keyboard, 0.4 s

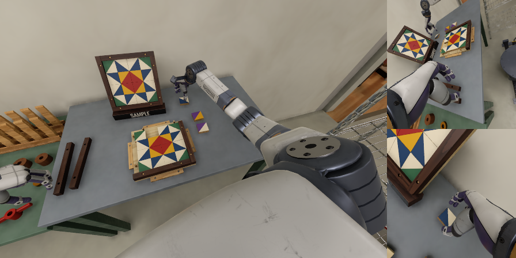R -68 556 670, -6 100 -3, -52 -1 85, 64, tips 15 8 124, 24 86 125, 7 86 125, -10 41 66, -22 39 59. L -466 472 126, -1 100 0, -65 -1 -76, 38, tips 15 -20 125, 24 -74 125, 6 -73 125, -10 -40 66, -21 -39 59. Base. Head -35 52. Camera 1433, 0 79 61, 100 0 0

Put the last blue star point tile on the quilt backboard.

R> d7 f27 w17 e16 l3 x1
